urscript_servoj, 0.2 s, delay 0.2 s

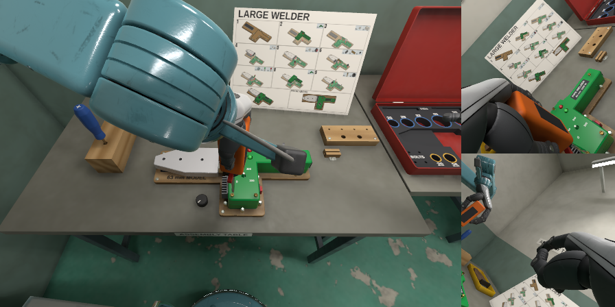R joints -10 83 7 90 2 65 73, 462 -371 974, 37 72 -58, 26 52 81, 0, tips 33 78 95, 29 110 121, 6 40 65. L joints 114 20 -83 135 70 -99 103, 385 24 995, 0 0 -100, -99 16 0, 35, tips 16 -21 124, 24 -71 125, 7 -71 125. Torso joints 220. Base. Head 6 53. Camera 179 7 1265, 59 6 -80, 10 -100 0
servoj([-0.1724, 1.4455, 0.1300, 1.5728, 0.0270, 1.1339, 1.2784]) # right
rq_move(255) # right
set_thumb([0.033, 0.078, 0.095]) # right
set_index([0.029, 0.110, 0.121]) # right
set_middle([0.006, 0.040, 0.065]) # right
servoj([1.9973, 0.3570, -1.4523, 2.3589, 1.2278, -1.7327, 1.8062]) # left
rq_move(161) # left
set_thumb([0.016, -0.021, 0.124]) # left
set_index([0.024, -0.071, 0.125]) # left
set_middle([0.007, -0.071, 0.125]) # left
set_torso([0.220])
set_base([0.000, 0.000, 0.0000])
set_head([0.0991, 0.9316])

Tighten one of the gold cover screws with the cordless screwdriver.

servoj([-0.1514, 1.4511, 0.1033, 1.5696, 0.0347, 1.1337, 1.2727]) # right
set_middle([0.006, 0.040, 0.064]) # right
servoj([1.9521, 0.3577, -1.5053, 2.3784, 1.1544, -1.7210, 1.8272]) # left
rq_move(201) # left
set_thumb([0.021, -0.064, 0.106]) # left
set_index([0.021, -0.049, 0.118]) # left
set_middle([0.005, -0.050, 0.116]) # left
set_head([0.1015, 0.9316])
